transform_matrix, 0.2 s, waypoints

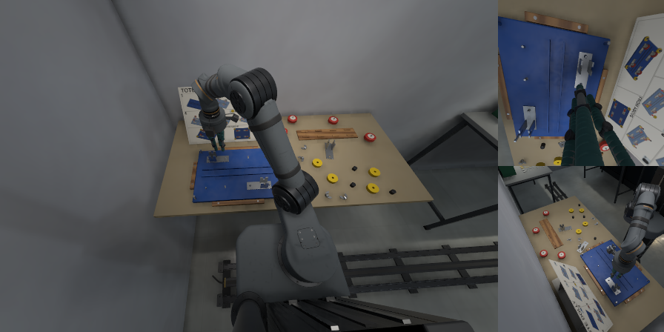R 540 270 131, 2 -1 -100, 63 78 1, 23. Base. Camera 11 165 733, 56 -4 -83, -6 -100 0
matrix: -0.779 0.627 0.024 0.540 0.627 0.779 -0.006 0.270 -0.023 0.010 -1.000 0.131; gripper: 0.023
base: 0.000 0.000 0.000

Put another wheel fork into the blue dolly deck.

matrix: -0.678 0.735 0.014 0.546 0.735 0.678 -0.008 0.216 -0.016 0.005 -1.000 0.135
